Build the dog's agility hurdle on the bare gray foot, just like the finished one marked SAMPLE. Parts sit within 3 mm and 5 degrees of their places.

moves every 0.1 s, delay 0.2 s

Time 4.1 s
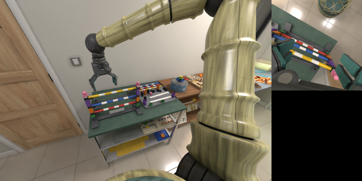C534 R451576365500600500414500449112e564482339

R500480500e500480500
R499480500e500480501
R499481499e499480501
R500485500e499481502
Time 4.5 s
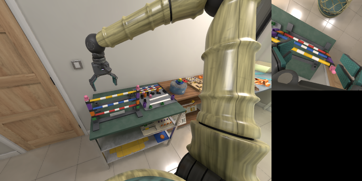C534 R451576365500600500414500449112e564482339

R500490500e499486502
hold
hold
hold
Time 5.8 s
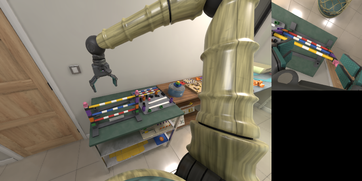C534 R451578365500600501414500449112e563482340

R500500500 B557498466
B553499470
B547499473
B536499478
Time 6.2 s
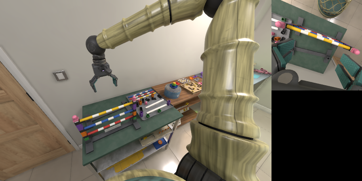C534 R452578365500600500414500449112e564482340

B523499486
R500497496 B510500495
hold
hold
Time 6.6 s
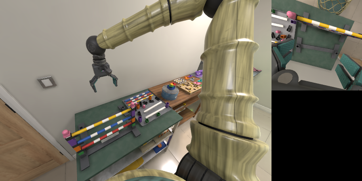C534 R452578365500600500414500449112e564482339

hold
hold
hold
hold
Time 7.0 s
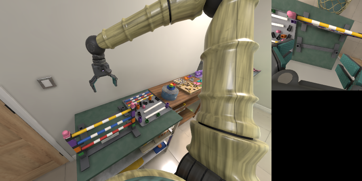C534 R451578365500600500414500449112e563482340

hold
R500500500
hold
R500500500500500500460
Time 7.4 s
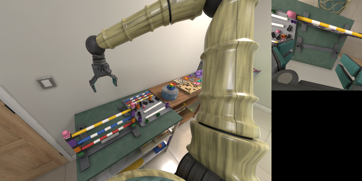C534 R451578365500600500414500449112e563482340

R504501504501497501460
R509505510502494501460
R516514517503490502460
R521524523505486504460e527519514
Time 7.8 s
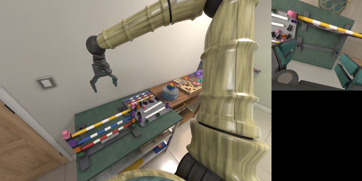C534 R452578366499600501415500447101e565482340

R525531526505484505475e534525517
R527533527505483505500e535528516
R527535527505483505500e537532516
R527534526505483505500e539535515
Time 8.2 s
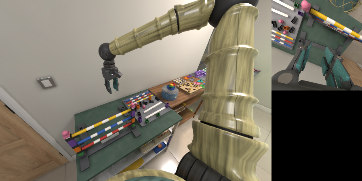C534 R461588375494600506427499432035e575490345

R527534525505483506500e540537513
R528534523504483506500e542540510
R529534522504483506500e543543508
R529533520503483507500
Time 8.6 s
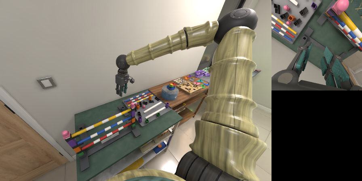C534 R473603387483598510447500415035e592505352

R530533517503483507500
R532534514503483507500
R532533511502483507500
R533532508501483507500e543554490
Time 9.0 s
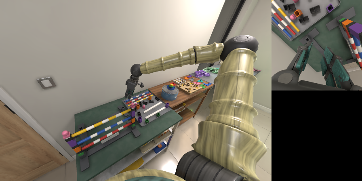C534 R486618396471595508472500404035e611525354

R534532506501483507500e541556487
R536532504501483507500
R536531502500483507500
R535530500499483507500
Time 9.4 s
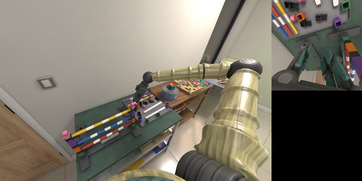C534 R501633400459591501498500400035e630549350

R535529499499483506500
R535529499499483506500
R536530498498482507500
R535531498497483506500
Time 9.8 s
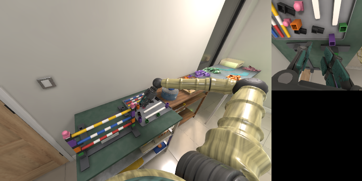C534 R517647401451586488523500403035e643569342

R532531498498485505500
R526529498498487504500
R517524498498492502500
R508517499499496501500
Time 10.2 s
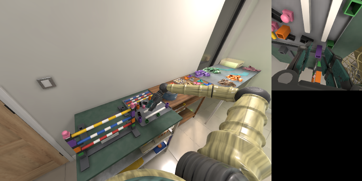C534 R533660400448580472547500412035e647577338

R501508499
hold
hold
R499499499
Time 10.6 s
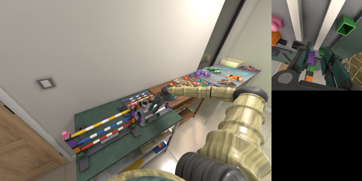C534 R537669400447578466554500416035e645577339

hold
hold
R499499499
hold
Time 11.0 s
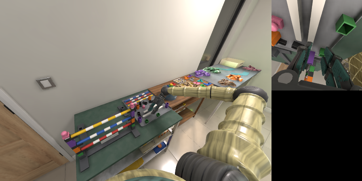C534 R537668400448578466554500416035e645577339

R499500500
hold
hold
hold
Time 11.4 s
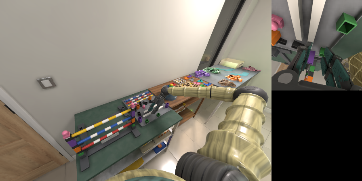C534 R538668400448579467554500416035e646576340

R499500507501500500495
R498502515
R497505517500499499500
R497506513
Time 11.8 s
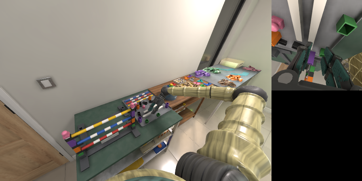C534 R538669400448578467554500416035e644576341

R498503507
hold
hold
R500500500
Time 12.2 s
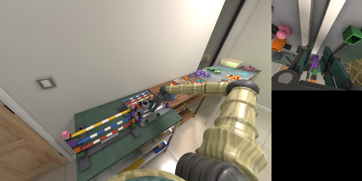C534 R537671407449579466555500416030e639571346

hold
hold
R499504499
R498510499
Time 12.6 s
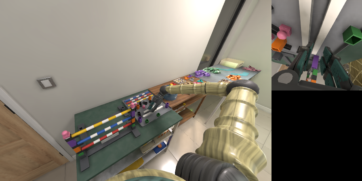C534 R537671407449579466555500416030e639571347

R499514499
R499515499
R500512499
R500509500
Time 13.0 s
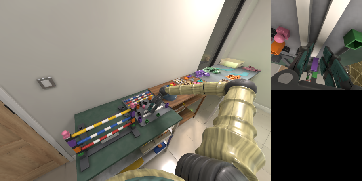C534 R537675407449579466555500416030e637571348

hold
hold
hold
R500499499500500500482
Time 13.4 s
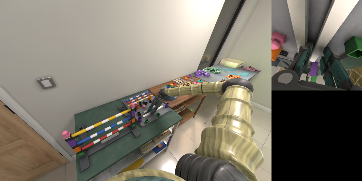C534 R537679407449579466555500416030e635571350

hold
R499500499
hold
hold
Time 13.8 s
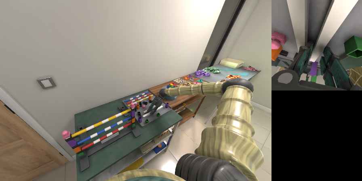C534 R537679407449579466555500416030e636571350

hold
hold
hold
R500499500501500500490
hold
